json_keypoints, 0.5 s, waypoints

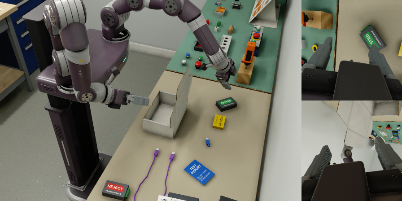R 307 -152 287, 59 63 -51, -81 44 -39, 94. L 608 252 172, 32 49 -81, -7 -84 -53, 78. Base. Camera 664 -953 1059, -27 70 -66, 94 35 0
{"right": {"points": [236.3, -227.6, 348.5, 353.1, -177.7, 309.5, 261.0, -127.1, 265.3]}, "left": {"points": [569.8, 193.3, 269.1, 604.7, 210.5, 145.4, 611.7, 293.1, 197.8]}, "base": [0.0, 0.0, 0.000]}

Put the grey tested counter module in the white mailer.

{"right": {"points": [236.3, -227.6, 348.4, 353.0, -177.6, 309.5, 261.0, -127.1, 265.2]}, "left": {"points": [551.5, 189.5, 236.8, 603.9, 190.0, 118.2, 562.6, 276.0, 140.9]}}
